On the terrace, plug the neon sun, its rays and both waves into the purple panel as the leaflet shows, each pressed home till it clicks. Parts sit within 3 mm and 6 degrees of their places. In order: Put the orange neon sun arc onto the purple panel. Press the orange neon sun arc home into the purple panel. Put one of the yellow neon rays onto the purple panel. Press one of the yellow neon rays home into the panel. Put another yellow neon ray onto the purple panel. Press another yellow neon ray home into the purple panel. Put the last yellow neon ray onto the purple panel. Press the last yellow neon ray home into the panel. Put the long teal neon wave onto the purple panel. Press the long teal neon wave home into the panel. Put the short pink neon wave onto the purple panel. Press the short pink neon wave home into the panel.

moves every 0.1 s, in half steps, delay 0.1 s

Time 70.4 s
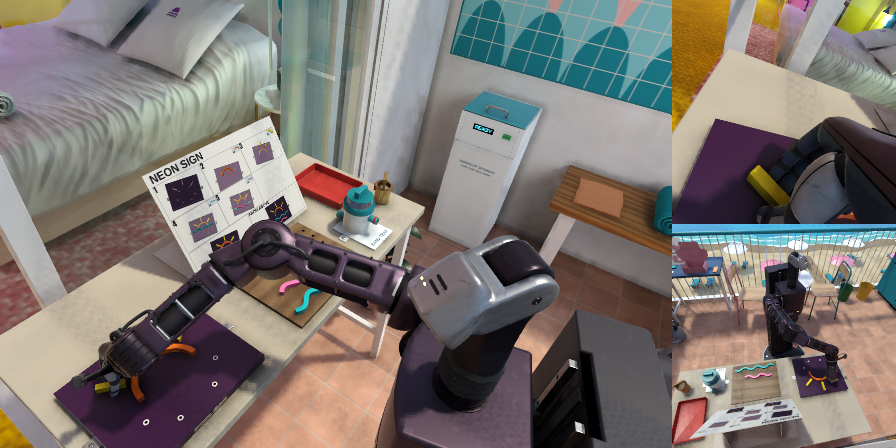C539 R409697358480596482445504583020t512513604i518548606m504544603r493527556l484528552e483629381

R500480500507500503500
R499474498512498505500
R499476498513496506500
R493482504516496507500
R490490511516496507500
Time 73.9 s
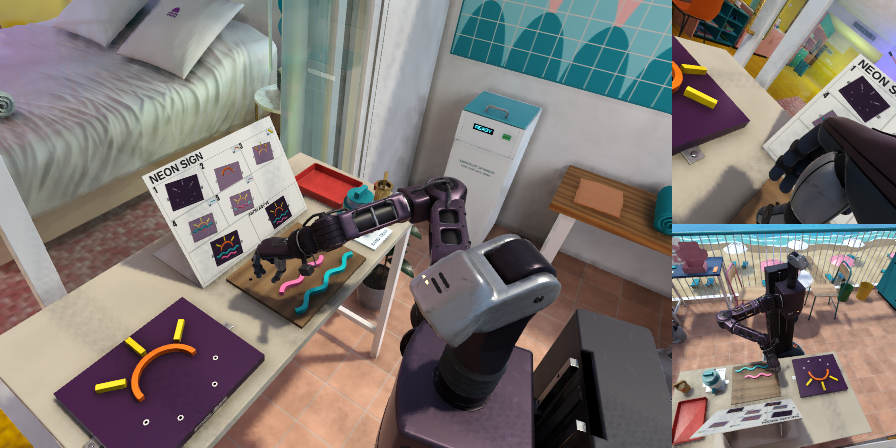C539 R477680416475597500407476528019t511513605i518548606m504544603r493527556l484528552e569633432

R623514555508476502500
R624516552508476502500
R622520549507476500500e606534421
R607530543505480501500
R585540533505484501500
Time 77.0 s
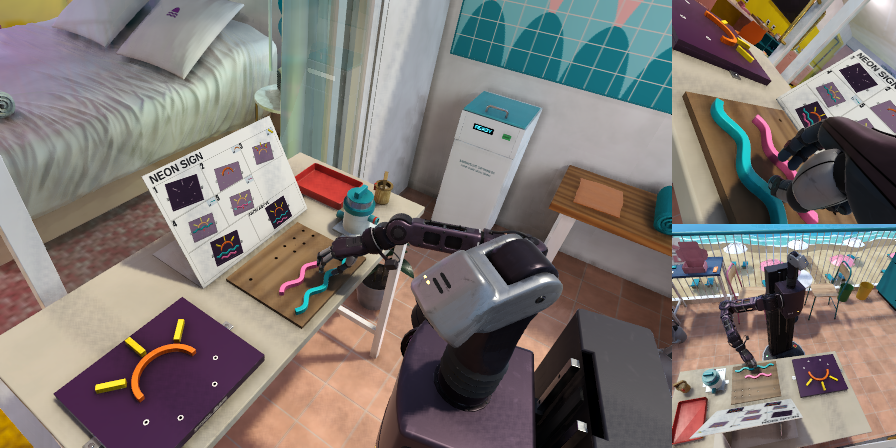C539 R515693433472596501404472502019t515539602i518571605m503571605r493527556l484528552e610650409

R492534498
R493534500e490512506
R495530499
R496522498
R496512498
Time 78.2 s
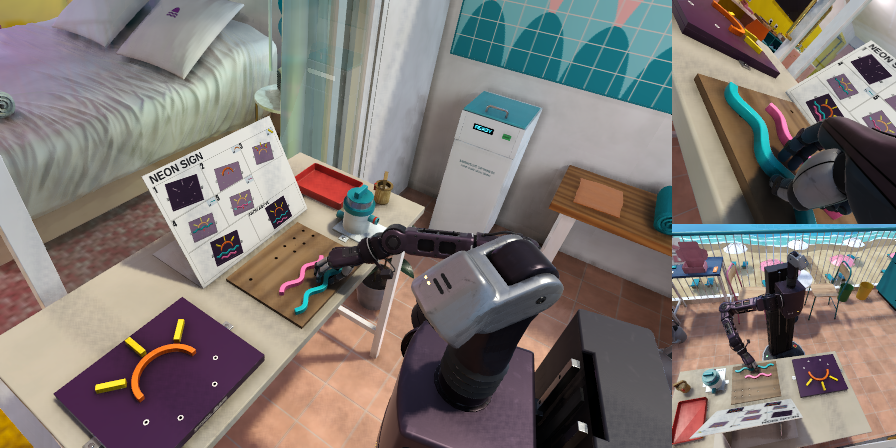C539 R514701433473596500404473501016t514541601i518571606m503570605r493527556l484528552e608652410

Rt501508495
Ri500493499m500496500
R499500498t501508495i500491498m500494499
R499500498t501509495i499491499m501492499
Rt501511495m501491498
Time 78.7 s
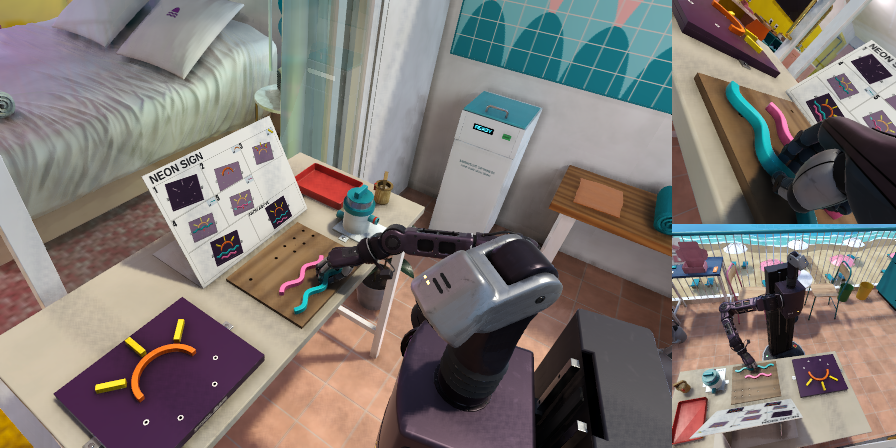C539 R514702433473596500404473501007t515543600i518564605m503563606r493527556l484528552e608652410

Rt501513494m501491498
Rt501514494m500491497
hold
hold
hold
R497486499
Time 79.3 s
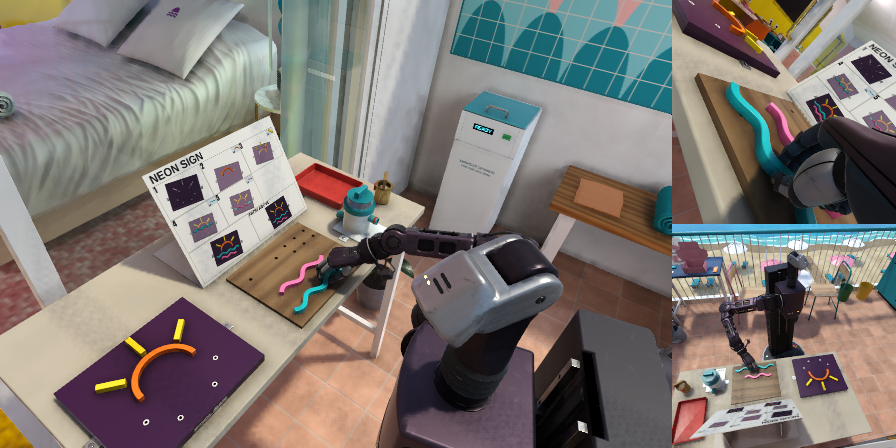C539 R514702433473596500404473501006t515544601i517564606m503562606r493527556l484528552e608652410

R497468499
R496444498
R489430493
R464430479e485484518
R436440463e468480536
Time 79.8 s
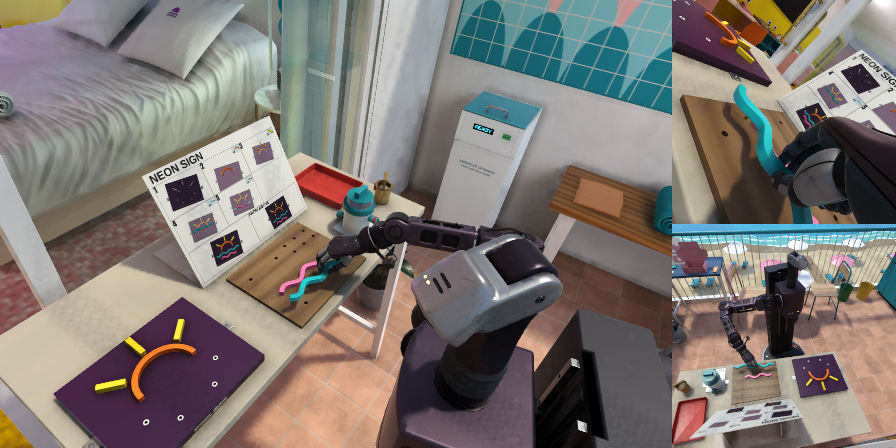C539 R513691432473596501404473501006t515544601i517564606m503561606r493527556l484528552e609650410

R414456449e446476550
R404470441498500501500e431472557
R403480434e420474557
R404484429e410468556
R407486425e398462551
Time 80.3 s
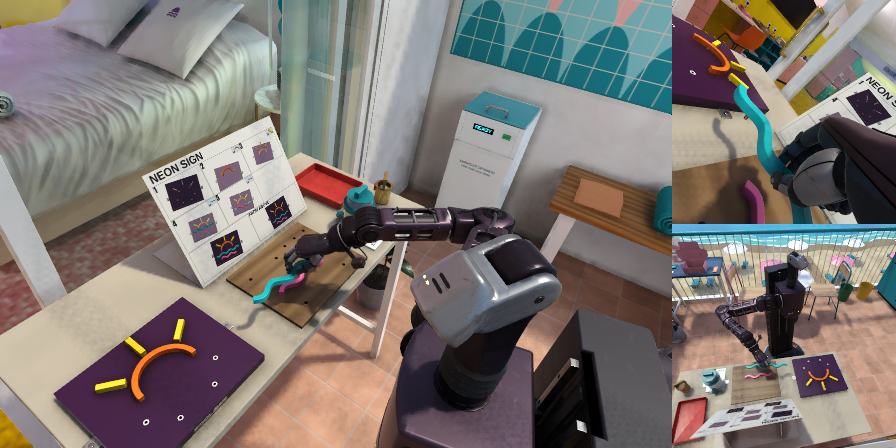C539 R492682420473596500404473501006t515544601i517564606m503561606r493527556l484528552e595644422

R412490422
R413492419
R417496415
R419498411
R425500409499498503500e367462502
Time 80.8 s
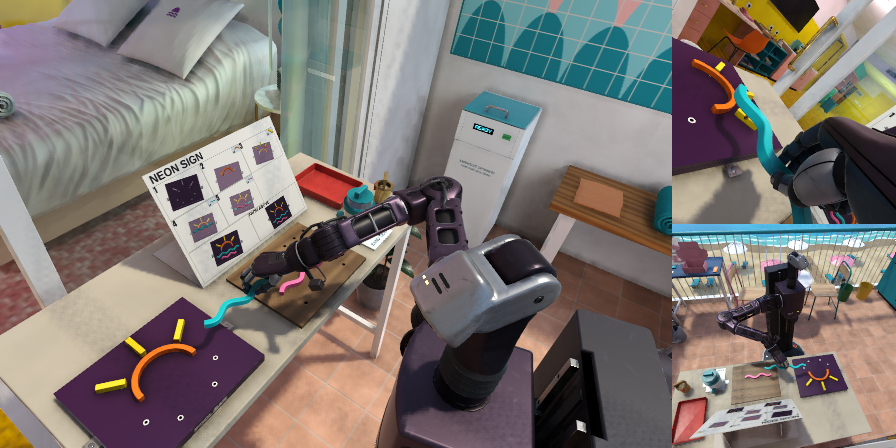C539 R472680401473596500404473501006t515544601i517564606m503561606r493527556l484528552e567633432

R431504406e367474491
R434506404e368482481
R438510400
R442512397
R448516396
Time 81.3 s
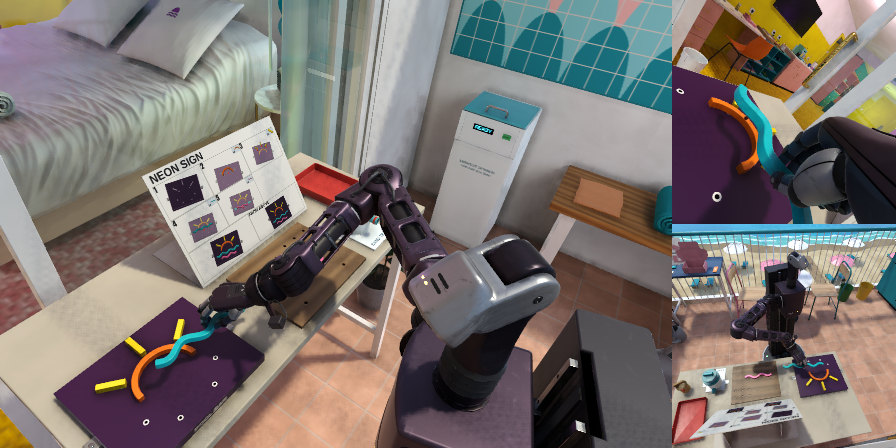C539 R455682378472596500404472500006t515544601i517564606m503561606r493527556l484528552e535627430

R454518402e392510448
R462526413e408518447
R473536430e430526456
R486540457e459532473
R496536481e480526486
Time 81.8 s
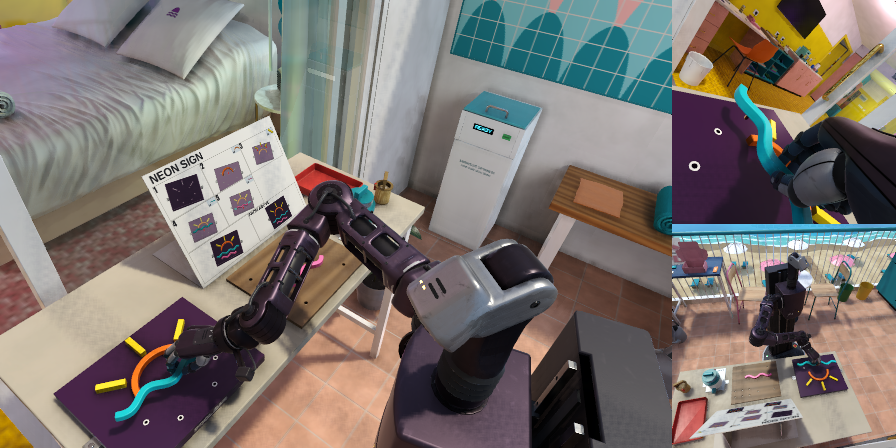C539 R445689358472596500404472500006t515544601i517564606m503561606r493527556l484528552e510631418

R501524497
hold
R501502497
hold
hold
hold
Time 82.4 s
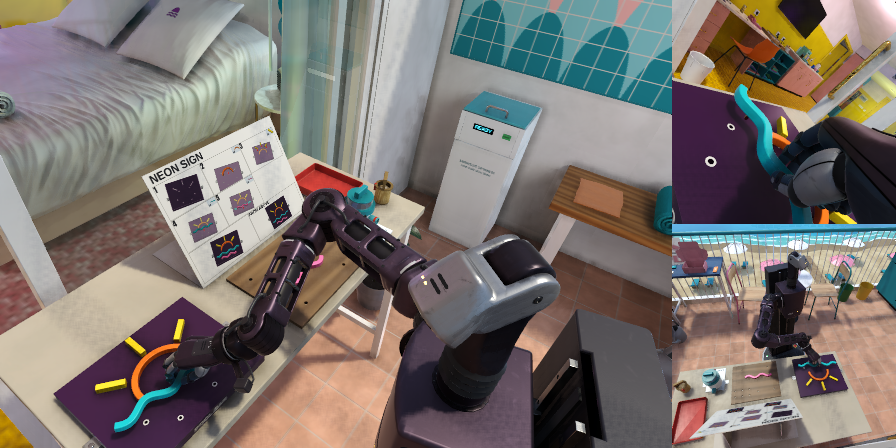C539 R445693357472596500404472500006t515544601i517564606m503561606r493527556l484528552e507635416

hold
R503498498
hold
R503498498
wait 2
R502500499502492499500
R502500499502484499500
R503500501501482497500
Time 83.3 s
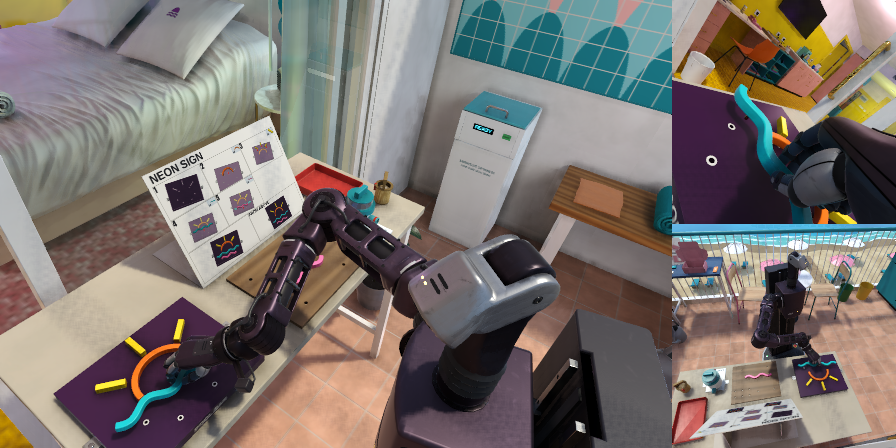C539 R445693357472596500404472499006t515544601i517564606m503561606r493527556l484528552e507635416

R503498501501484497500
hold
hold
hold
R501502497
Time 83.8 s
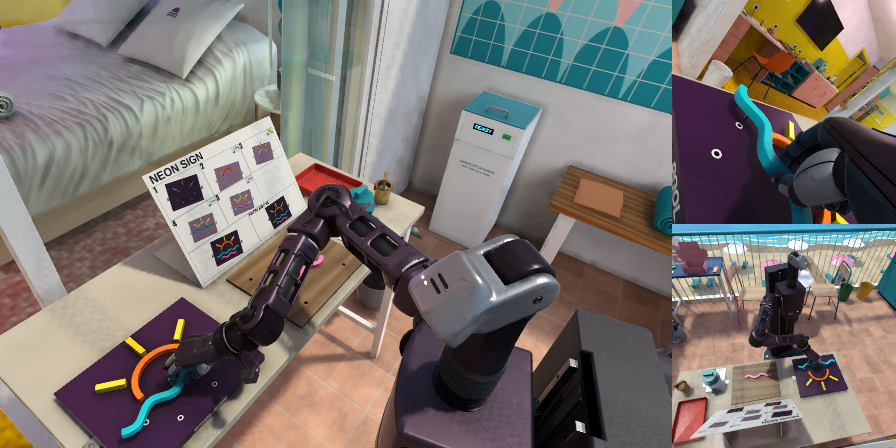C539 R446693358474597497404474489006t515544601i517564606m503561606r493527556l484528552e510634418

R501506497
R501508497501500502500
R501510497
R501510497
R501508497
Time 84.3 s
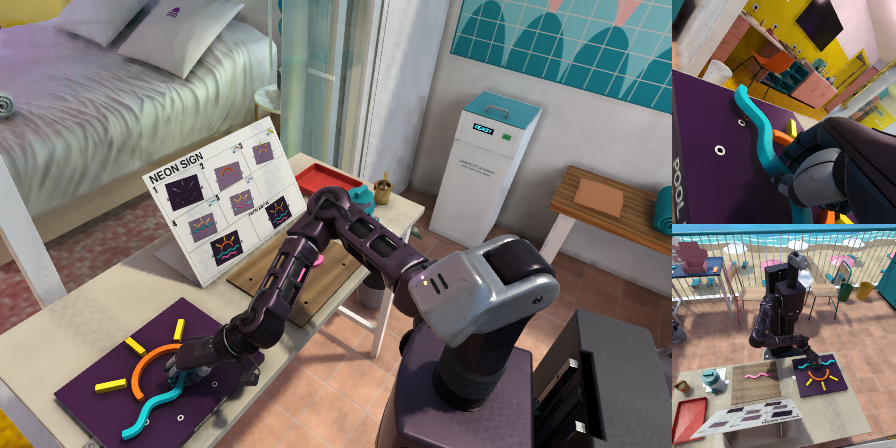C539 R446695358473596498404473489006t515544601i517564606m503561606r493527556l484528552e510635418

R501508497
R501508497
R501510497
R502510499
hold
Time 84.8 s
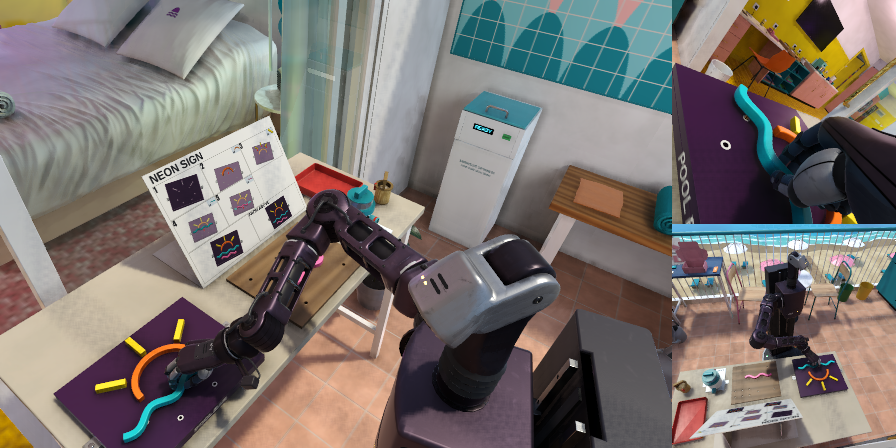C539 R446697357473596498404473489006t515544601i517564606m503561606r493527556l484528552e509637418

hold
R501500497
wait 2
Rt498494502i500506500m500507500
Rt496489502i500511500m500514500
Rt495486503i500514499m500514500
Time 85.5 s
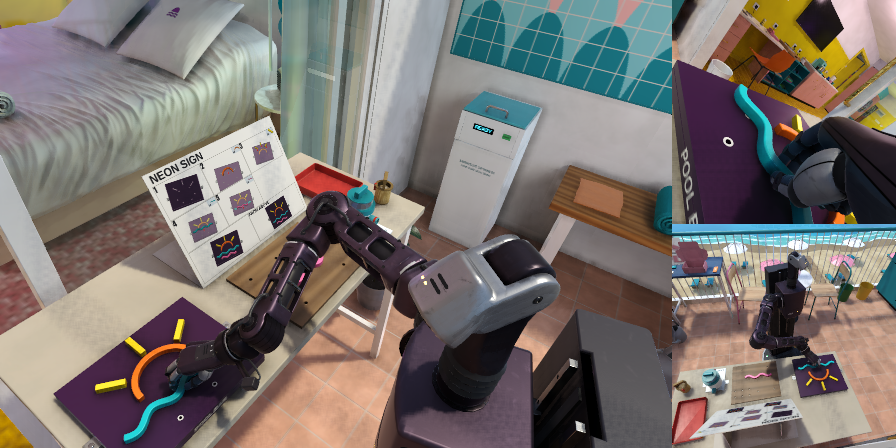C539 R446698358473596498404473489011t515542602i517567606m503565606r493527556l484528552e509638418

Rt498493501i500506499m500508499
Rt499499501i500497500m500499500
Rt501504500i500494500m500496500
Rt501505499i500495500m500496500
Rt501504499
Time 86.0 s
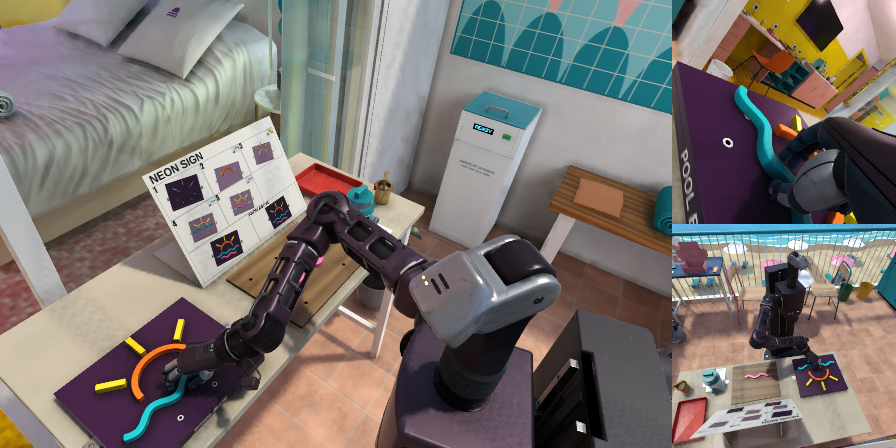C539 R446698358473596498404473489022t512537603i517572606m503572606r493527556l484528552e509638418

hold
hold
R502492496501502497500i501500500
R504486495501506495500
R504480495500510493500e489476493
R506482494502512492500
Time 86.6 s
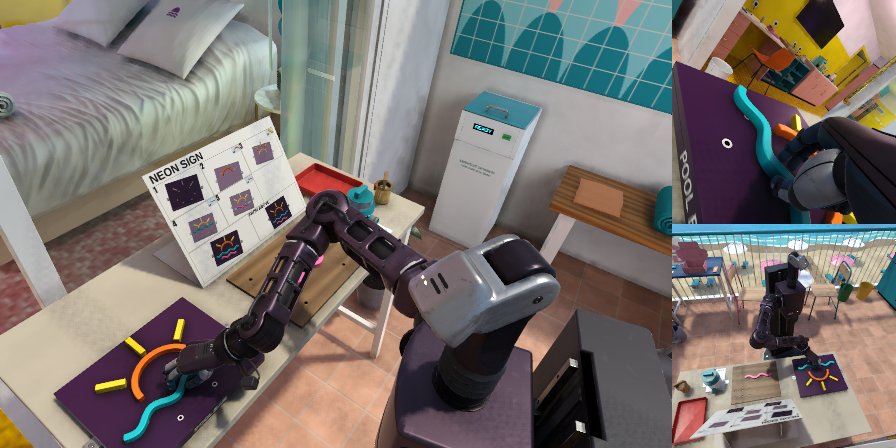C539 R446697357475597498404475490017t513540602i518570605m503571605r493527556l484528552e509637417

R512486493501514490500
R521494492501514490500
R522500494500510493500
R517506497502506496500
R510512497
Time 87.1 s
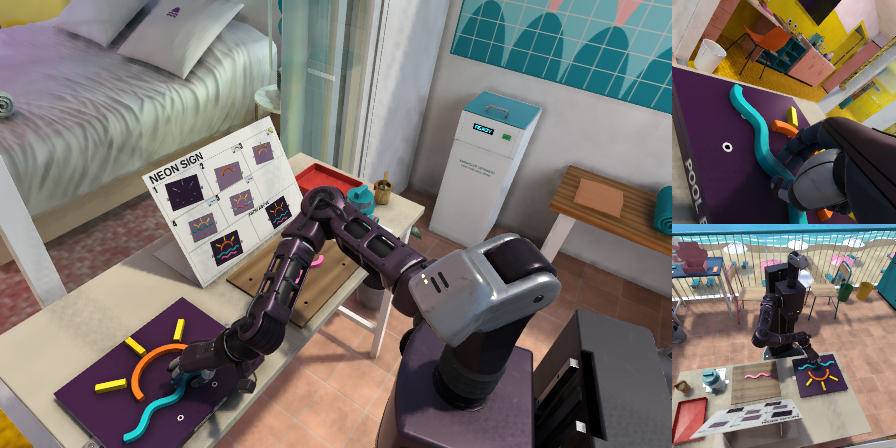C539 R450695357482598501402482500017t513540602i518570605m503571605r493527556l484528552e506633415

R503518498
R501522497i500501500
R501528497
R499532498m501499501
R499536498m502498502e496512498
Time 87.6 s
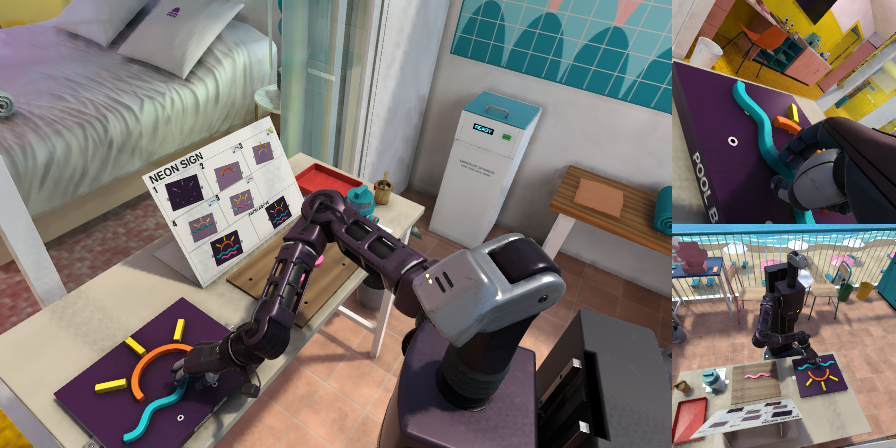C539 R451696356480598502402480501018t513540602i517571605m503572605r493527556l484528552e506635415

Ri501499501m502497503e496508498
R497534499i501498501m503496503
Rm503494503
Ri501498501m503494503
Rm502494503
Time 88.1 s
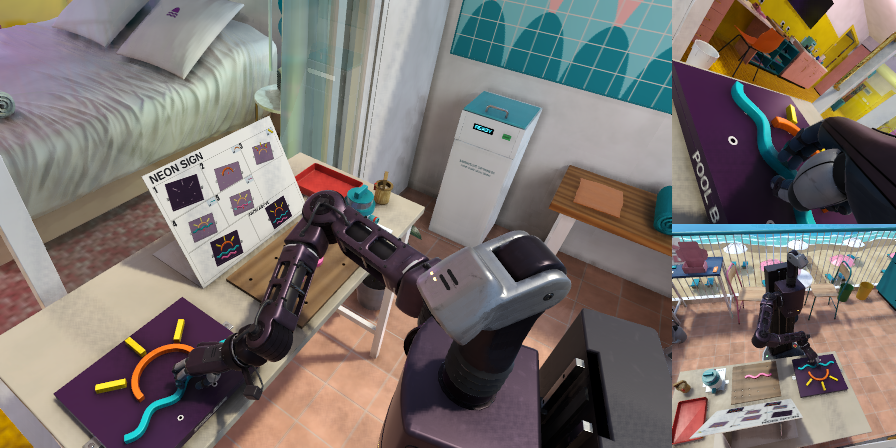C539 R451696357477597502403477501018t513540602i518571605m503571605r493527556l484528552e506636415

R499520498i500499500
R501494497i499500499
R505462509i499501498m501495502
R515430529i499502499m500497500e539434526
R531420561i500501500m499502498e574434547
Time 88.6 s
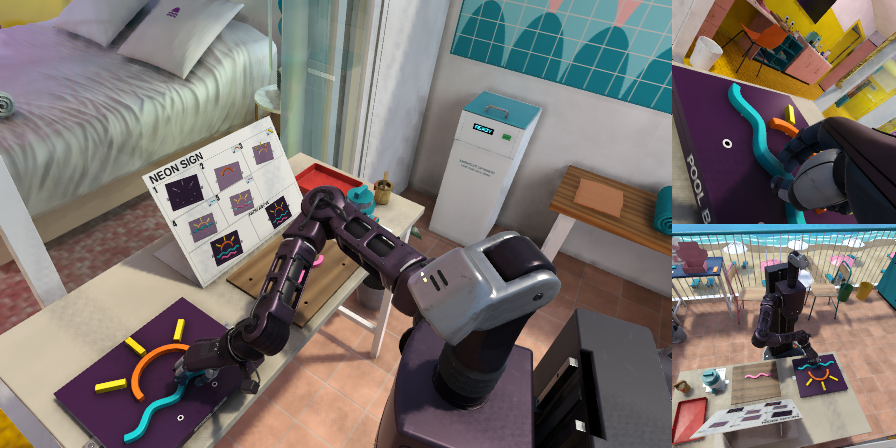C539 R451692358481598502402481501015t513540602i517570605m505566608r493527556l484528552e507633416

R549440590498500497500m499504498e612456564
R559464611e641482570
R564480620m499502499e657498560
R567486621
R568492618501500497500
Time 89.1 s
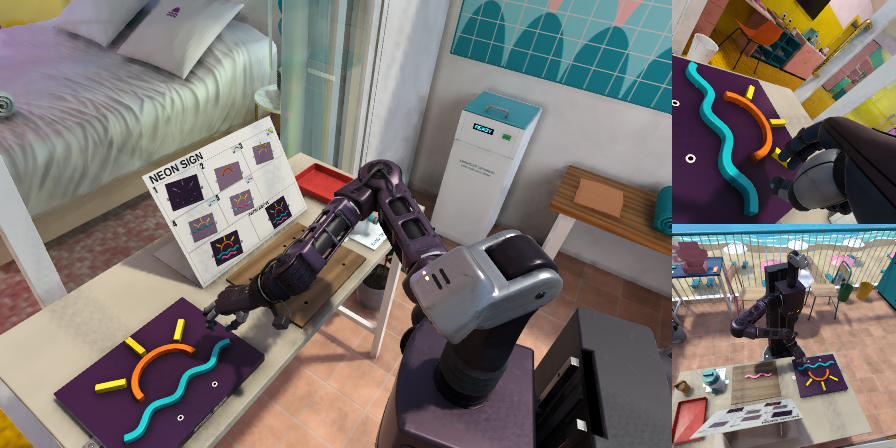C539 R463681382483599501402483501017t513540602i518571605m504570605r493527556l484528552e534624429

R569496617
R569498617
R573504615
R576508616
R576514613501500497500e608550466
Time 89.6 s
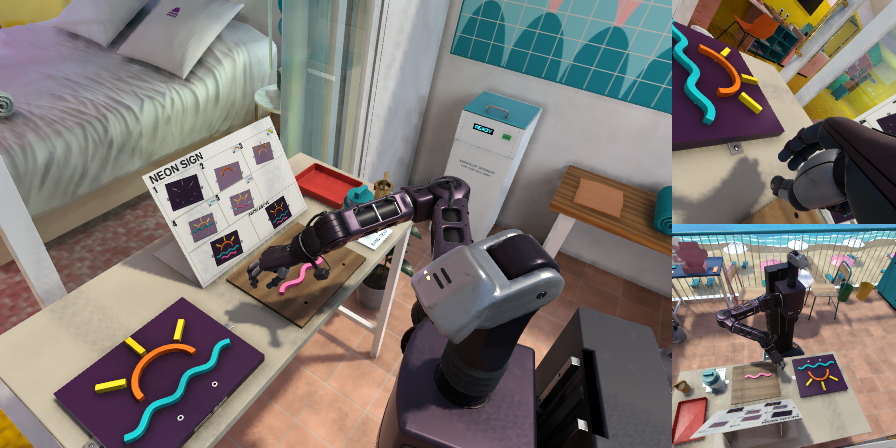C539 R480680410483599501401483502017t513540602i518571605m503571605r493527556l484528552e571633432

R576518613e592548464
R570526603
R562538589
R544546562
R524548532
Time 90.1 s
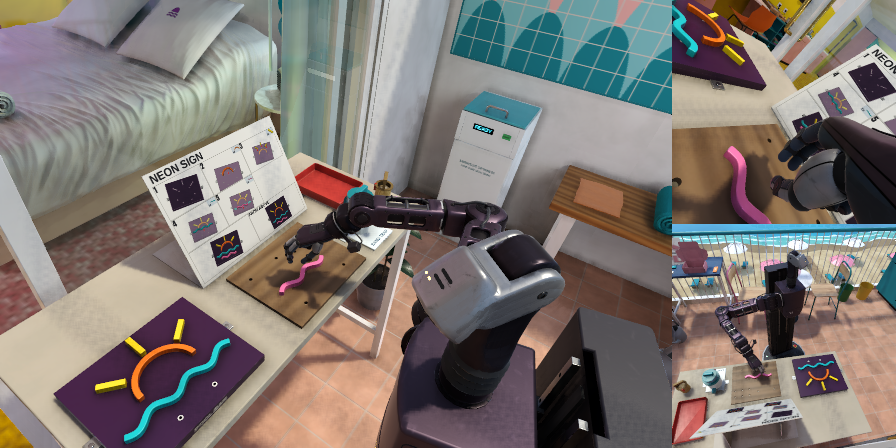C539 R497687435484599500401484502017t513540602i518571605m503571605r493527556l484528552e591642424

R506538510
hold
hold
hold
hold
hold
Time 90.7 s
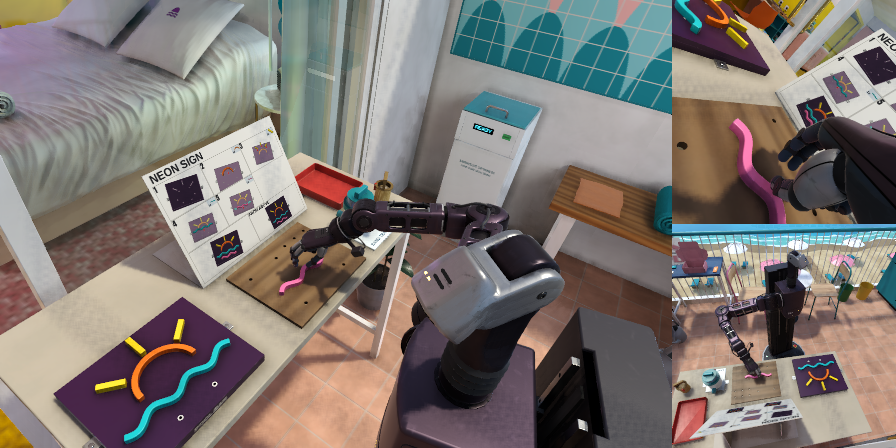C539 R499693438485599501401485501017t513540602i518571605m503571605r493527556l484528552e592643423

R498500497
R495500496
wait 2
R499500498
hold
R499502498
R501512497
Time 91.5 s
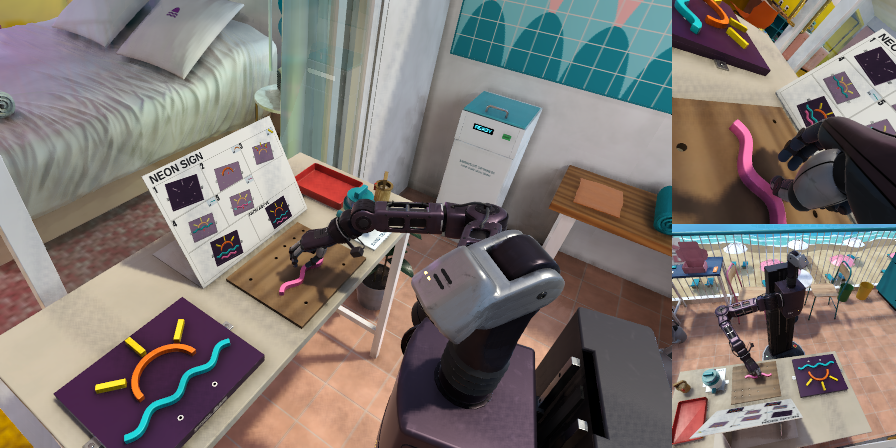C539 R499693438485599501401485501017t513540602i518571605m503571605r493527556l484528552e592643423

R502524499
R502532499
R501534497e490490506
R501528497e488486507
R499522498e488486507
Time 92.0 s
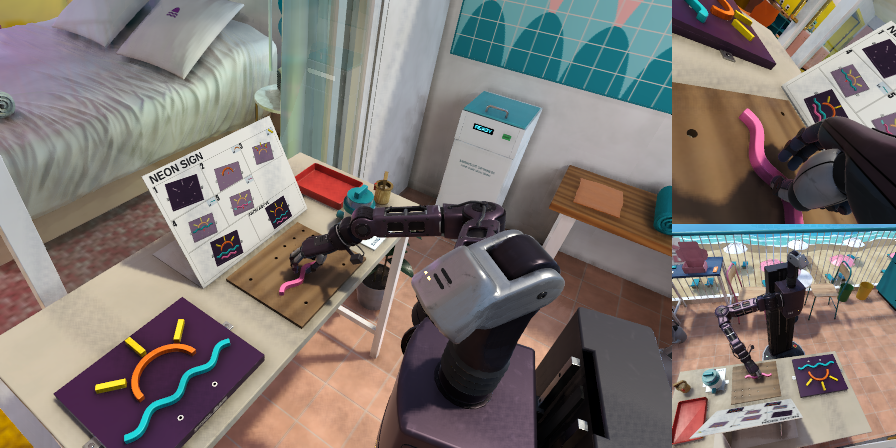C539 R499699437485599501401485501017t513540602i518571605m503571605r493527556l484528552e591642424

R499512498
hold
hold
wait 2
Rt502504498i500490500m500491500
Rt502507496
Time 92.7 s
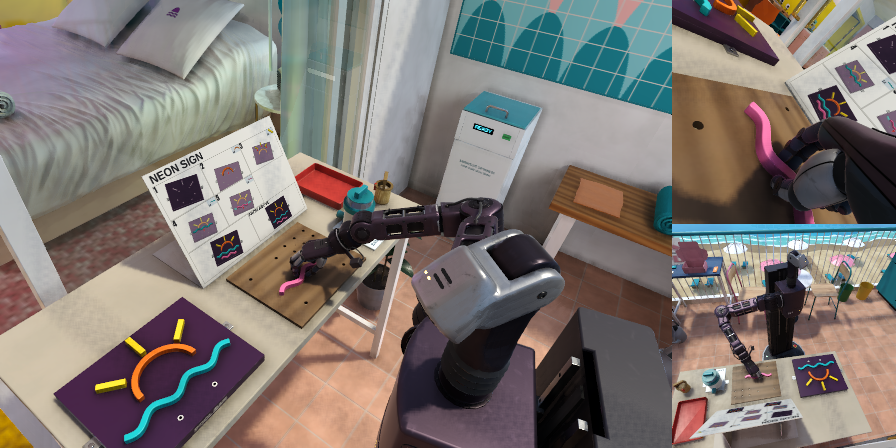C539 R499701438485599501401485501016t513541602i518570605m503570605r493527556l484528552e590640425

hold
Rt501504498i500494500m500495500
Rt501505498i500491500m500493500
Rt501506497i500489500m501491499
Rt501508496i500488499m501491499
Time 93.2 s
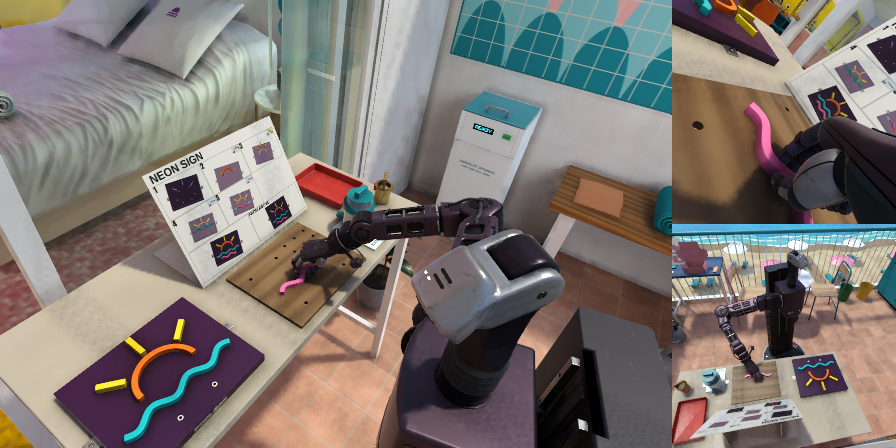C539 R499701438484599501401484501007t514542601i518562606m503562606r493527556l484528552e590640425

Rt501510494i500488497m501491497
Rt502513492i499491497m500492496
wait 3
R499484498e507516496
R498466497
R496442493498500501500
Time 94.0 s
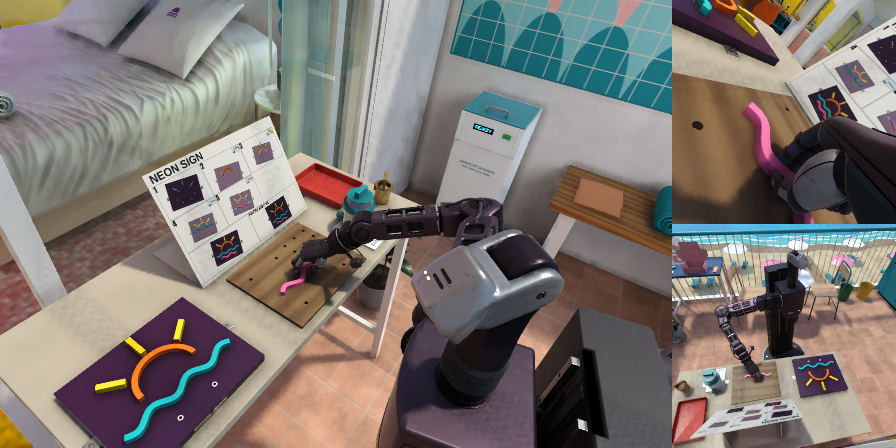C539 R499701438485599501401485501006t514542600i517561605m504561605r493527556l484528552e590641425

R490426487
R474428460
R456442433
R442460411
R437474402
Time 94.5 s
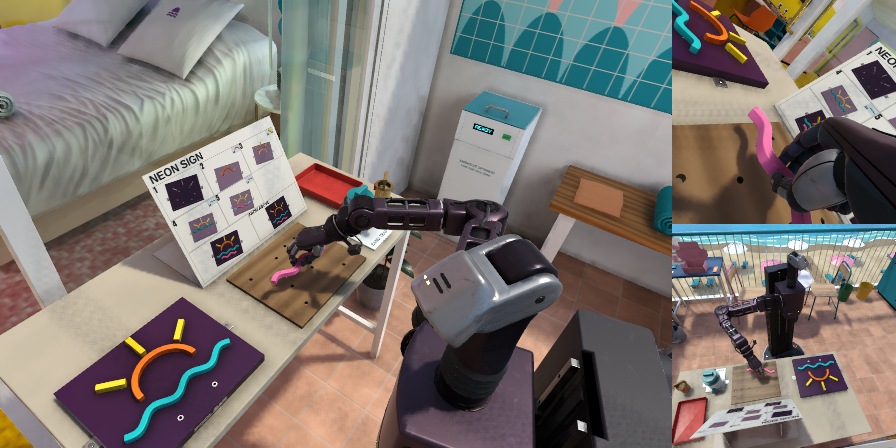C539 R495686431484599500401484501005t516543600i517562605m503560605r493527556l484528552e590641425

R438482395
R437486393
R439488394
R441492393
R443496392e382466512
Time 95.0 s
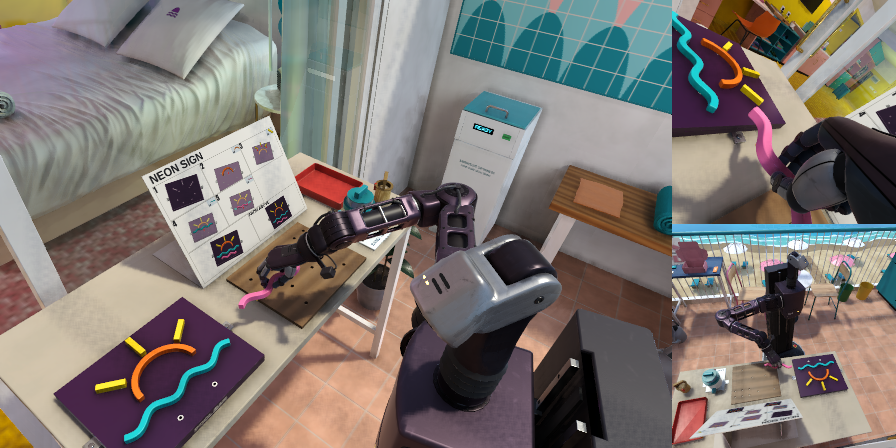C539 R481681407485599500401485501005t516543600i517562606m503560605r493527556l484528552e573635431

R445498391e373466506
R445500391e363470493
R449506391
R449510391
R451512390
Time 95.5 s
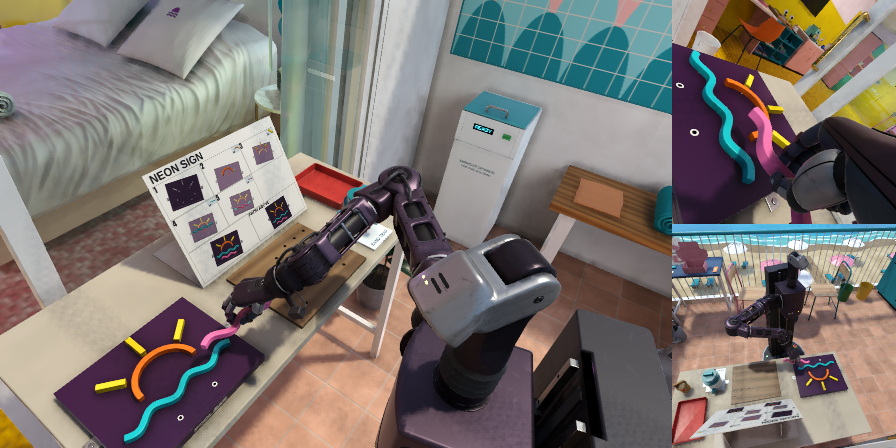C539 R467682382485599500401485501005t516543600i517562606m503560605r493527556l484528552e541629431

R451514390e368502446
R455518392e376504436
R463528406
R472536426
R483542456
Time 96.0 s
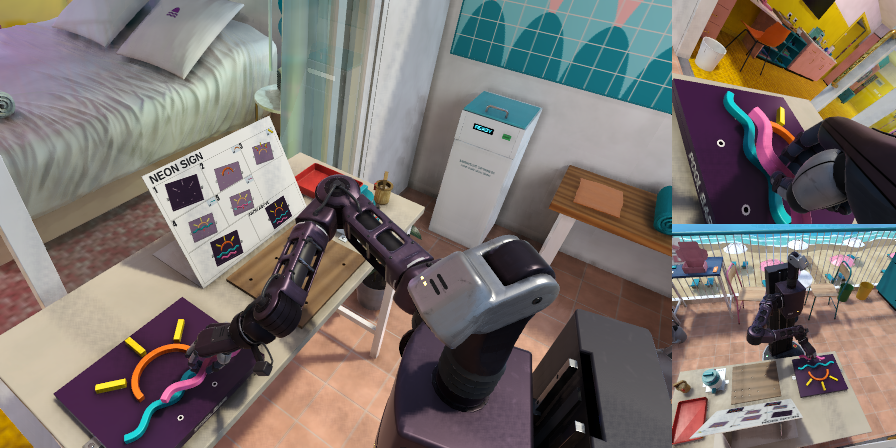C539 R456686357485599500401485501005t516543600i517562606m503560605r493527556l484528552e510630418

R493538481
R500524496
hold
R501500497
hold
